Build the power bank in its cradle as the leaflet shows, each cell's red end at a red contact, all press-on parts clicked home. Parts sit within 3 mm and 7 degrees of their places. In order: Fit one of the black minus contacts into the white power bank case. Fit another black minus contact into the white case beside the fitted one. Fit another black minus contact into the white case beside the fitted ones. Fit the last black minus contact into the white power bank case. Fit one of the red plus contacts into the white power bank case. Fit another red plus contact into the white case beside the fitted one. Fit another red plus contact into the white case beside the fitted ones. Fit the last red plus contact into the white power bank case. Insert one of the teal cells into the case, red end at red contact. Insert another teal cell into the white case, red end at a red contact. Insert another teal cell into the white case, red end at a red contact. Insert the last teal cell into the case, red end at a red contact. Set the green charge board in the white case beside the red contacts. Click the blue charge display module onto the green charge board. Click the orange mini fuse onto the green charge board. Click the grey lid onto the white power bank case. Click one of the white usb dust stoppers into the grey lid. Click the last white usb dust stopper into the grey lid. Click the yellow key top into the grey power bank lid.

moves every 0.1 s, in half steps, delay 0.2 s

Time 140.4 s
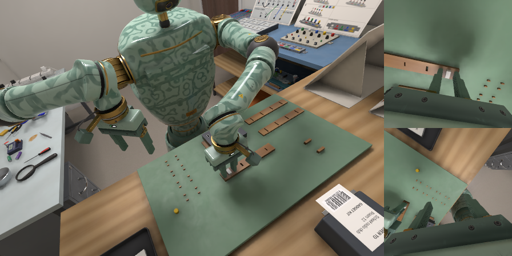C543 R445589327500600500404500527078e374543338 L506624325500600500413500451014e543562387

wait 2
L499476502
L499454506
L492438523
L484436544
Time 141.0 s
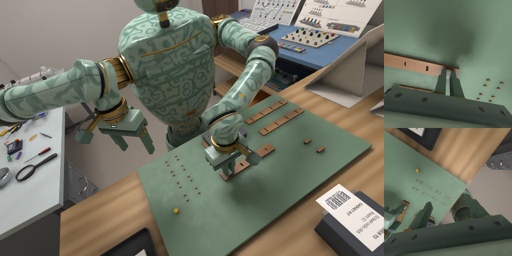C543 R445589327500600500404500527078e374543338 L506622325500600500413500451010e543561387

L476454567
L472476583
L469492591
L468498592
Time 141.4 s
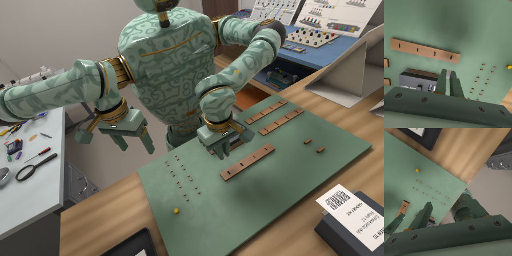C543 R445589327500600500404500527078e374543338 L502610334500600499413500451010e548552390

L468502590
L470506582
L478518563
L485530542
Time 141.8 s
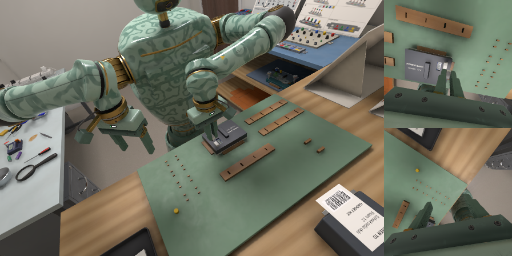C543 R445589327500600500404500527078e374543338 L496609353500600499413500451010e555546394

L493532521
L496524507
L499512502
hold
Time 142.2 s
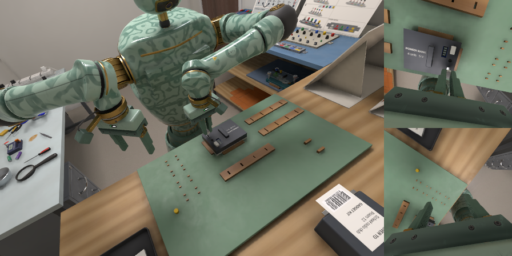C543 R445589327500600500404500527078e374543338 L492615363500600500413500451010e556547394

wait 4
L500500500
L502502501
L502504501
L501506503
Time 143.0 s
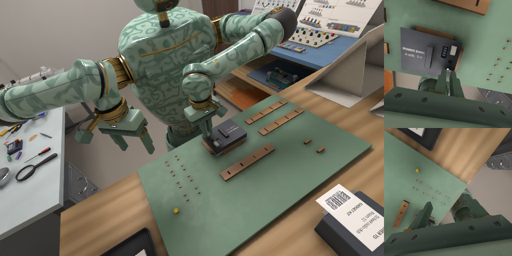C543 R445589327500600500404500527078e374543338 L492616363500600500413500451010e556548394

L499508502
L500510500
L500508500
L500508500
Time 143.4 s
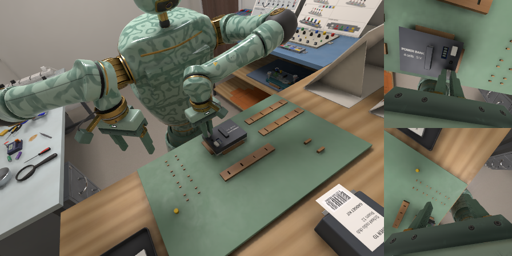C543 R445589327500600500404500527078e374543338 L493618363500600500413500451010e556549394

L499508502
L500512500
L500516500
L502518501
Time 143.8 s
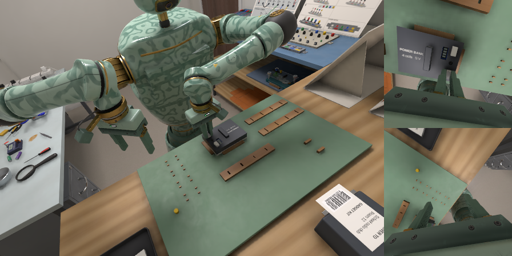C543 R445589328500600500404500527078e374543338 L493619363500600500413500451010e556550393

L502520501
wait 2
L502510501
L502502501500502500510
L502500501
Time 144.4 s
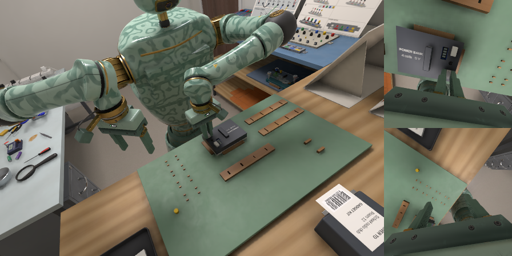C543 R445589328500600500404500527078e374543338 L493619363500600500413500451010e556550393

L499500502500500500500
L499498502
R501502498500498500493 L500494500
R511516485 L503472502
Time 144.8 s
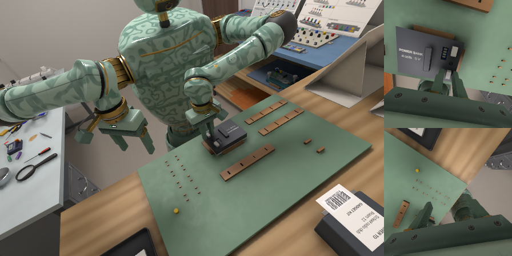C543 R445589327500600500404500527078e374543338 L493620363500600500412500452020e556550393

R521532471500500500477 L512450507e513472514
R533548454 L542444519e541470533
R541560443500500500478 L569450532
R544566438 L588458539
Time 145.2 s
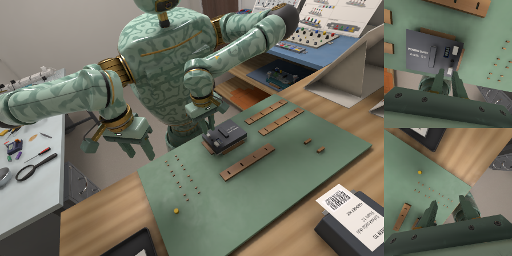C543 R448594323500600500404500527053e377544336 L495612364500600500412500452020e557547395

R545566436498502499496 L595466543
R544566438 L596472545
R543564440 L598472546
R537556447 L598472546e563504588
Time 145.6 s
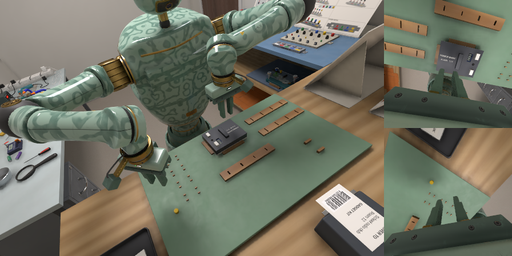C543 R458608309499600501404499528027e387549330 L514604372500600499412499452020e572541408

R527544460 L597472544
R516534477 L596474545
R506526490 L600474547
R502512497 L599472544
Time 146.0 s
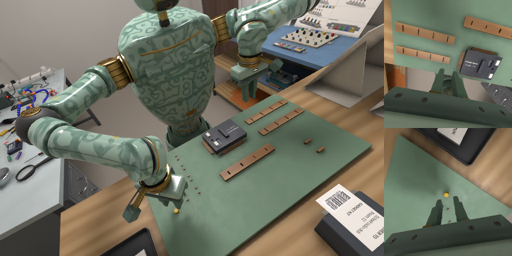C543 R465619299499600501404499528027e398554326 L535598381500600499412499452020e586541428

L595472543
L587474540
L578478537
L559484529
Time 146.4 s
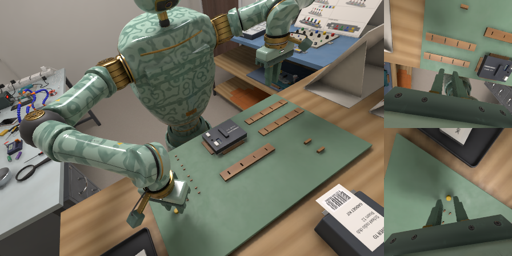C543 R465622298500600500404500528027e399556326 L555592391499600499412499452020e594543449

L542488519
L522494510
L507498504
hold
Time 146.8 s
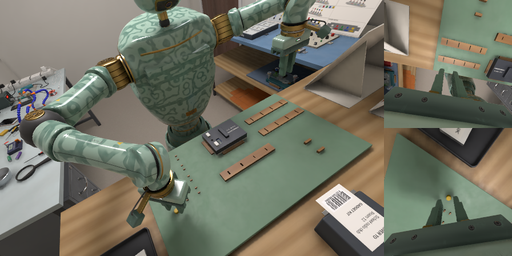C543 R465622298500600500404500528027e399556326 L567589396500600500412499452020e595545461

hold
hold
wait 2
R497510501
R496520500
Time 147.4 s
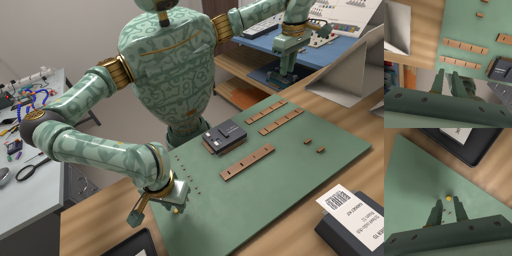C543 R465622298500600500404500528027e399556326 L567589396500600500412500452020e595545461

R496520500
R497514501
R499508502
hold
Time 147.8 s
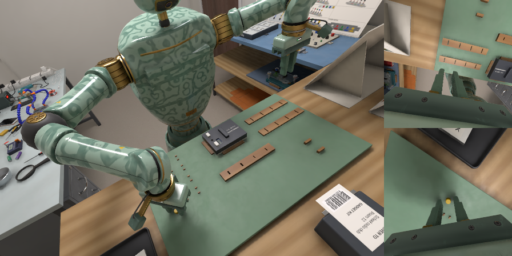C543 R464626298500600500404500528027e399557326 L567589396500600500412500452020e595545461

hold
R500498500500500500473
hold
hold
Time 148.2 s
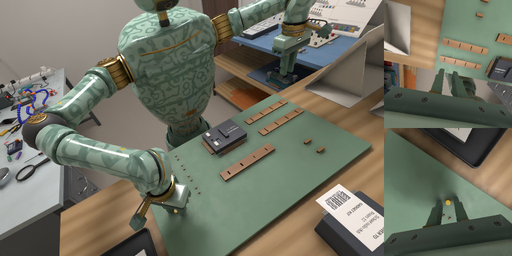C543 R464626298500600500404500528024e399558326 L567589396500600500412500452020e595545461

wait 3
R500476504
R502450508
R511432525500494500500
R523430545500488500500
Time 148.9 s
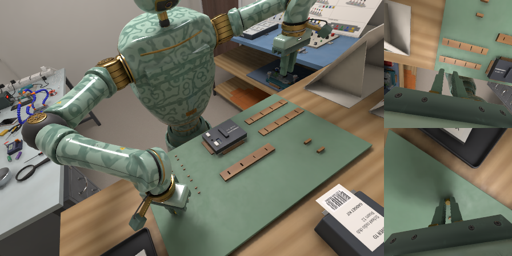C543 R465625298500600500404500528012e399557326 L567589396500600500412500452020e595545461

R534448565500478500500
R542474581502472501500
R545490587502466501500
R548496589500462500500
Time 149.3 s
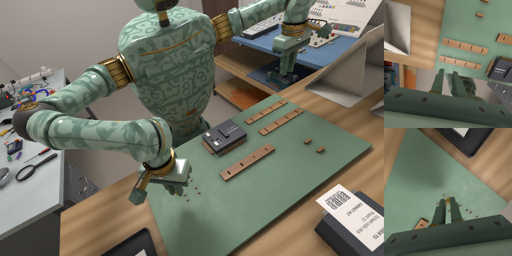C543 R469611307500600499402500519012e400550326 L567589396500600500412500452020e595545461

R548500589500458500500
R547502591502456501500
R546500590503458499500
R546500590501462498500
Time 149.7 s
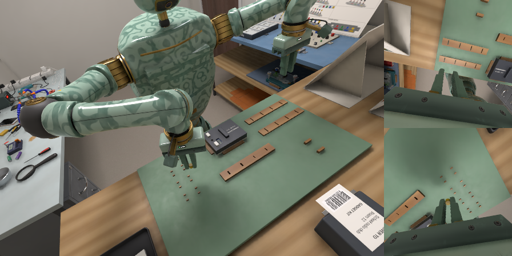C543 R480610326500600499400499491012e408548326 L567589396500600500412500452020e595545461

R546500586501466498500
R543502582500470500500
R534516565500478500500
R524528543501486498500
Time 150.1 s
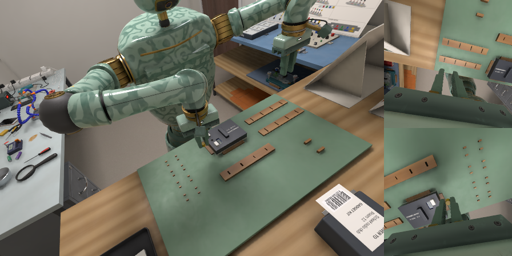C543 R490610345500600499407500462012e421547326 L567589396500600500412500452020e595545461

R511530520503492499500
R502524505
R499514502500500500500
hold
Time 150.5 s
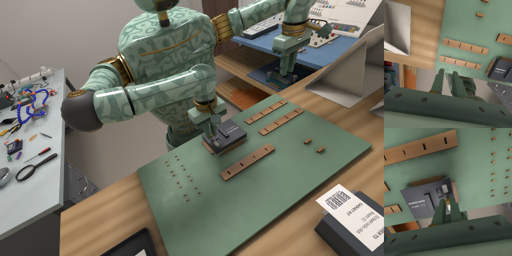C543 R496615356500600500413500451012e430549327 L567589396500600500412500452020e595545461

hold
hold
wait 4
R500500500
R501504498
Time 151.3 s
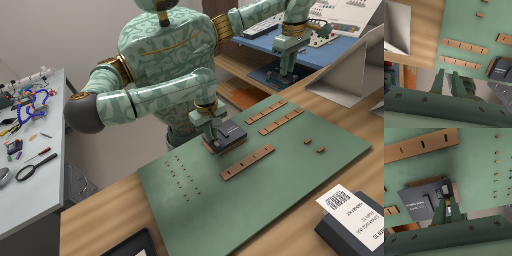C543 R496617356500600500413500451012e431550327 L567589396500600500412500452020e595545461

R500508500
R499510502
R497510501
R498510499
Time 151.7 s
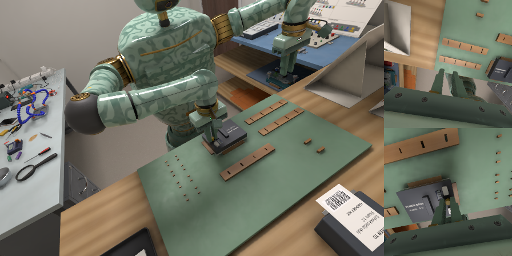C543 R496618356500600500413500451012e431551327 L567589396500600500412500452020e595545461

R500510500
R500512500
hold
hold
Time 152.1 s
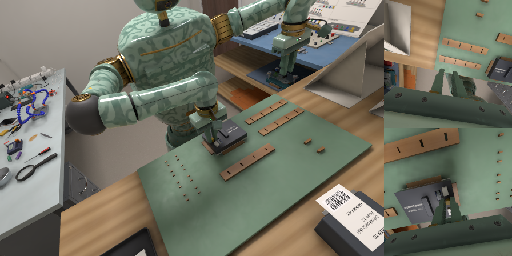C543 R496619356500600500413500451012e431552327 L567589396500600500412500452020e595545461

R498506499
R498500499500500500510
R500500500500500500509
L500498500
hold
R497494501
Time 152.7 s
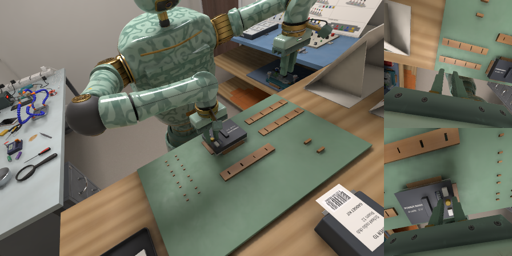C543 R496619355500600500413500451021e431552327 L567589396500600500412500452020e595545461

R496478500
R490458497
R470446488
R447442479
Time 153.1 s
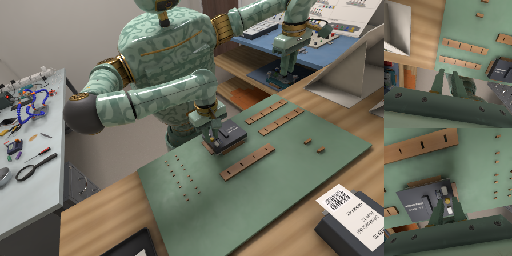C543 R495616355500600500413500451021e430551327 L567589396500600500412500452020e595545461

R432444473
R432448471
R439452474
R449460480
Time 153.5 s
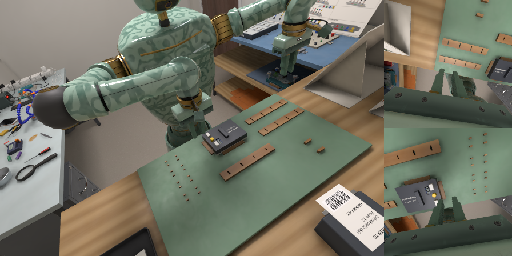C543 R484604350500600500413500451021e418543327 L567589396500600500412500452020e595545461

R460470485
R470480488
R483490493
hold
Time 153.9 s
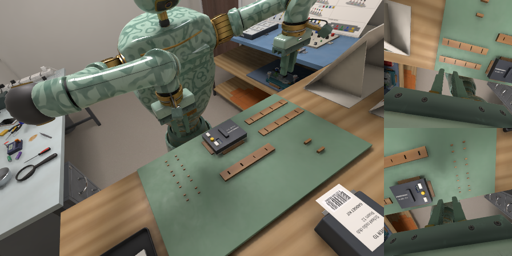C543 R474597346500600500413500451021e405539328 L567589396500600500412500452020e595545461

hold
hold
R499498502
hold
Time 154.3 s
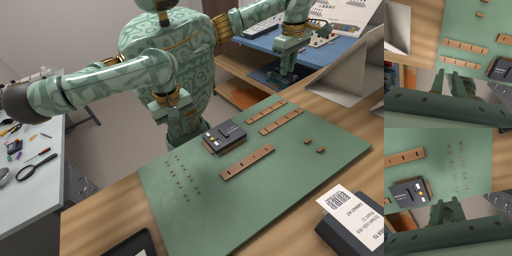C543 R473596345500600500413500451021e403539329 L567589396500600500412500452020e595545461

hold
hold
hold
hold
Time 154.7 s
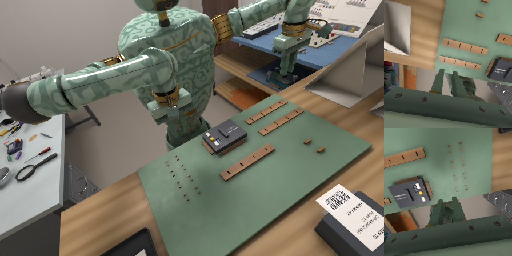C543 R473596345500600500413500451021e403539329 L567589396500600500412500452020e595545461

hold
hold
hold
hold
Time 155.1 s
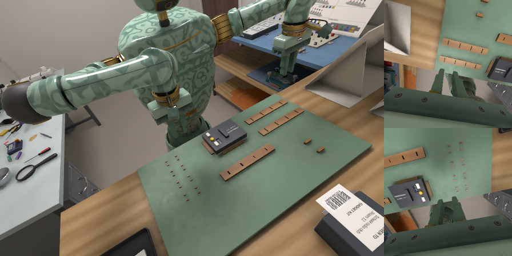C543 R473596345500600500413500451021e403539329 L567589396500600500412500452020e595545461

done
